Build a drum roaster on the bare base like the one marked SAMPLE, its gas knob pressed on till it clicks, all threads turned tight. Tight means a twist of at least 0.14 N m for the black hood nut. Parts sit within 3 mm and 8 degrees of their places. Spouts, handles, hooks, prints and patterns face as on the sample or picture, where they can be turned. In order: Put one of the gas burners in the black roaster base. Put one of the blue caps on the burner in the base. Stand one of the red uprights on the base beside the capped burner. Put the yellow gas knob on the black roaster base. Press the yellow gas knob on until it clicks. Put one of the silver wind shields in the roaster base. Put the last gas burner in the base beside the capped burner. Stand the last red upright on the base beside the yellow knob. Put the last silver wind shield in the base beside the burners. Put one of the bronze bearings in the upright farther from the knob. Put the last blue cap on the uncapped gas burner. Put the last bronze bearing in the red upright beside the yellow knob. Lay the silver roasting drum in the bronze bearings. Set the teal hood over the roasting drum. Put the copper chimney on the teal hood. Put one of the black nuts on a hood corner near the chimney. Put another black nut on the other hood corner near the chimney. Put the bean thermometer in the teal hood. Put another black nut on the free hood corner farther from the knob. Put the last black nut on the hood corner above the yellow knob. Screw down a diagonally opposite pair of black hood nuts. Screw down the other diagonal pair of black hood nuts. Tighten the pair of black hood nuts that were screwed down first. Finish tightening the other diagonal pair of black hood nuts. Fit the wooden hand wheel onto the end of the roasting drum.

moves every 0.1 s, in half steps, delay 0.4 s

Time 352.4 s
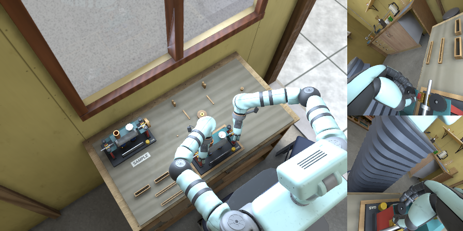C564 R570864399500600500477500403027t513519604i520559605m505559605e640794414 L525863370500600499508501600012t516473604i520447606m504450604e500793333

L497496498t491482493i498513495m501503498
Lt490484494i498512496m501502499
Lt489484494i498513496
Lt494488496i499510497
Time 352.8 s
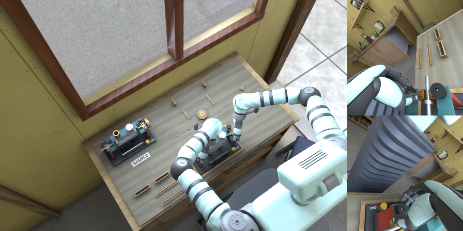C564 R571863399500600500477500403027t513519604i520559605m505559605e640794414 L526863369500600500533500594011t519473604i520447606m504451604e501794334

R499496497 L497496498500502500500t498496499i500504499m500501500
R499494497 L497494498t501500500i500499500m500499500
R499494497 Lt501501500
R499492497 L497492498t500501500i500498500m500498500
R499486497 L499486497t500502499i500498499m500498499
R499482497 L499480497t499505499i499494499m500495499
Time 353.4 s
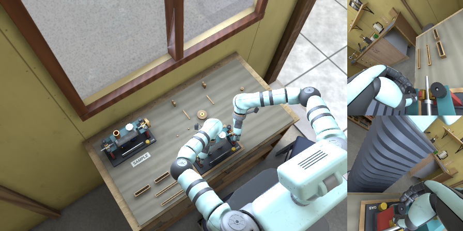C564 R570863399500600500477500403027t513519604i520559605m505559605e640794414 L525863369500600500534500594013t518474604i521446606m504450605e501794334

R501480498 L499478497t496506500m501493500
R502480497 L502482497t495504501i500496500m501494501
R501486498 L502488497i500499500
Lt497501500
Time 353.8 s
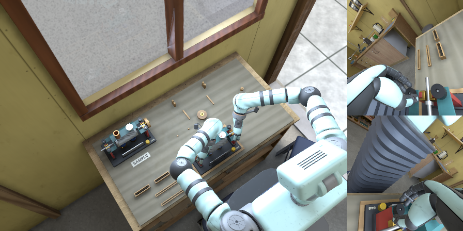C564 R570862399500600500477500403027t513519604i520559605m505559605e640793414 L525862370500600500534500594017t519476604i521444606m504447605e501792334

R499496497 Lt498500500i500501500
hold
hold
hold
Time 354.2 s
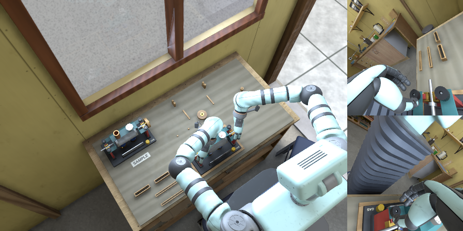C564 R571859399500600500477500403027t513519604i520559605m505559605e641792415 L525859369500600500534500594028t515481605i520440606m505441605e500790334

L499496497
hold
hold
L499498497
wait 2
R499490497 L496484495
R499480497500502500500 L492474493501496498500
R498468499500504500500 L486476489500480500500
R497460501500508500500 L478484487500464500500
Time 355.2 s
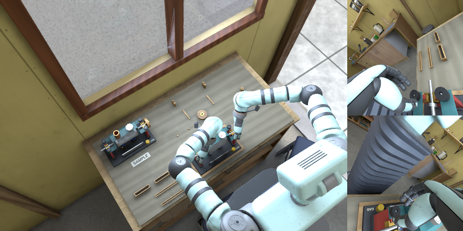C564 R570859399500600500477500403027t513519604i520559605m505559605e641791415 L525859370500600500534500594028t513481605i520440606m505440605e500790334

R490452508500516500500 L470494484500450500500
R482448519500522500500 L466500480500442500500
R471454534500528500500 L464504479500440500500
R462462545500530500500 L463506480500438500500
